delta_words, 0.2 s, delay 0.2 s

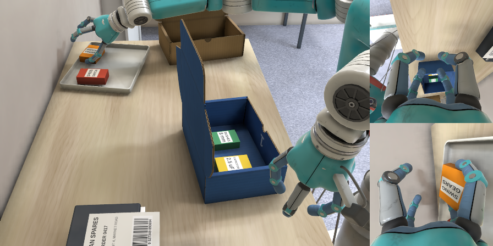R -305 519 1078, -82 55 16, 25 60 -76, 102, tips 0 -54 125, 62 0 123, 0 62 123, -40 0 123. L 164 422 372, -13 98 17, -60 6 -79, 38, tips 0 26 123, 25 0 123, 0 -26 123, -26 0 123. Base. Camera 573, 0 61 79, 100 0 0

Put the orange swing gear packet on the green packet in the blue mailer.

R up 23 tipaway 0 close 16t500501500i482500502m500482502r503500500 L right 0 open 1t500500500i500500500m500500500r500500500 B500500500
